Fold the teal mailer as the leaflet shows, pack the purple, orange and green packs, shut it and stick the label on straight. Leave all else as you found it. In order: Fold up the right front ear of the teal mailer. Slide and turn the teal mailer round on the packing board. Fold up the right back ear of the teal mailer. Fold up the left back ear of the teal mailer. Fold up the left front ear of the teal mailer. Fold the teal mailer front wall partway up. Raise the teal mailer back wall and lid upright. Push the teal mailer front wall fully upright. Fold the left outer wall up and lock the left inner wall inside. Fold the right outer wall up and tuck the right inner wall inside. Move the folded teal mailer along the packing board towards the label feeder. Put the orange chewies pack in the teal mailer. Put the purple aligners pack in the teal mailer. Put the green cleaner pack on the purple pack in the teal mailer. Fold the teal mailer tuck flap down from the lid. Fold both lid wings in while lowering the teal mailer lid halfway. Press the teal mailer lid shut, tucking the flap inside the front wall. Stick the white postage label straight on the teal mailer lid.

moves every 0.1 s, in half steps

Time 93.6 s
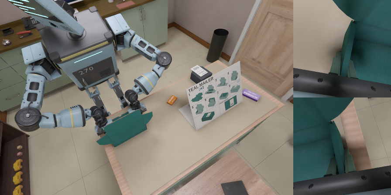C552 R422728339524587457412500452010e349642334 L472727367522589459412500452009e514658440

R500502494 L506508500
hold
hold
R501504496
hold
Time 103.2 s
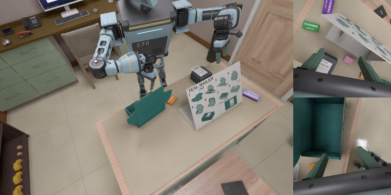C552 R482697421481595475419499559075e419637412 L604658434518595473434491425086e636624511

B497516493
L498500501 B498513495
B498511496
B498508497
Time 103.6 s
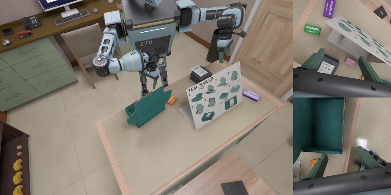C552 R486697423481595476420499561075e423637415 L608658434517595473433491426086e641624511

B499505498
B500503499
hold
hold
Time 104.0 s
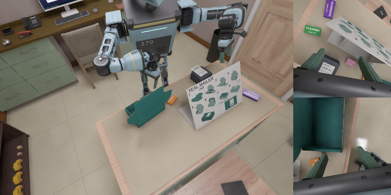C552 R487697424481595476421499561075e424637416 L609658434517595473433491427086e643624511

hold
R502500499 L508498500
R514498496 L546496494
R529496492 L588494489
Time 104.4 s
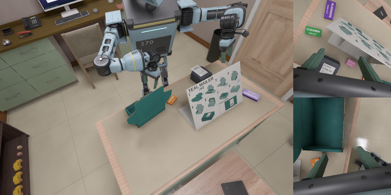C552 R488697423481595476421499561075e426637416 L613657434517595473433491427086e643625513

R535496493 L609492488
R535496493 L610492488
R535496491 L608492486502500499500
R535496491 L608494486
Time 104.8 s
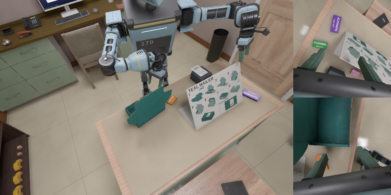C552 R496696421481595476421499561075e433637415 L637656431517595474433491427086e643625518

R537498490 L608502484
R541502489 L605514483499500498500
R545510488 L595536477
R548516487 L582556473
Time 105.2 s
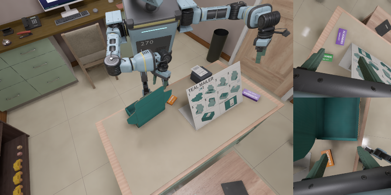C552 R505696419481595476421499561075e441638416 L660659427517595474433492427086e643626516

R548524487e545506505 L560578470
R546528488499502498500 L541592469499502498500e498512476
R543530489 L521602470e497514474
R539532492 L506604469e496518470
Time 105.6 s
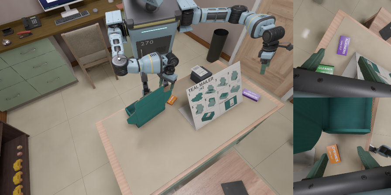C552 R516702416481595476421500562075e451640417 L670678421518595474432492427086e643629511

R537532492 L499608471
R537532490 L497608472500500500500
R537532490 L497608472
R533530491 L497600474
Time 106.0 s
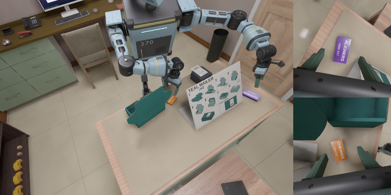C552 R523708415481595475421500562075e459645420 L670699415518595474432492427086e641635502

R519518495 L498562486
R506506498
L498498501499500498500
hold
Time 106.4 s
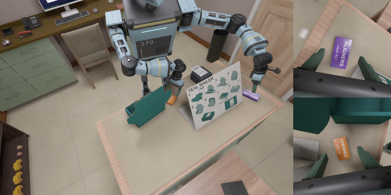C552 R526711414481595475421500561075e461646421 L670710412518595474432493427086e640638499

hold
hold
hold
L500498500
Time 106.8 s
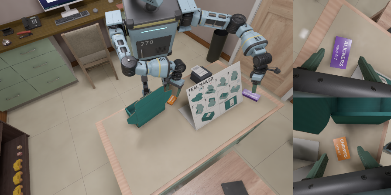C552 R526712414481595475421500561075e461646421 L670710412518595474432493427086e640638499

L502498499
L502498499
hold
hold
hold
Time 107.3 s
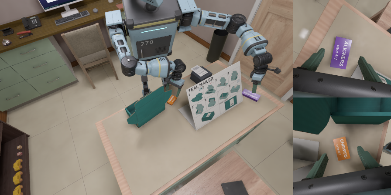C552 R526712414481595475421500561075e461646421 L670709412518595474432493427086e640638499

R501528498502498499500 L498528499500500500503
R503554495 L495554497
R503562495500496500500 L493564496
R503556495e509522510 L495556495e491516480
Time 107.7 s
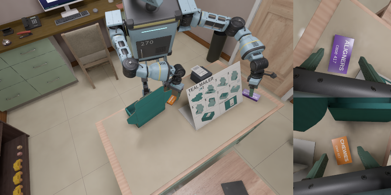C552 R527722413482595475420500560075e462651422 L669720411518595474432493427089e639642497

R502552499 L496550499
R502542499 L498540501
R500524500 L501526502
R500508500 L500508500
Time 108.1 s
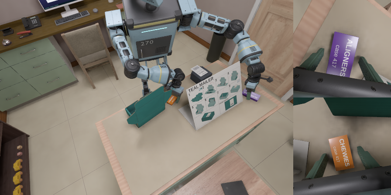C552 R527729412482595475420500560075e463655424 L669727411518595474432493427089e637645494

hold
R498500501500500500497 L500500500500500500497
R500498500
R500498500500500500497 L500500500500500500497
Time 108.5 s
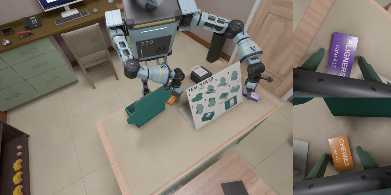C552 R527730413482595475420500560069e463655424 L669727411518595474432493427083e637645494

R500500500
R500500500500500500497 L501500502500500500497
hold
R500500500500500500497 L500500500500500500497
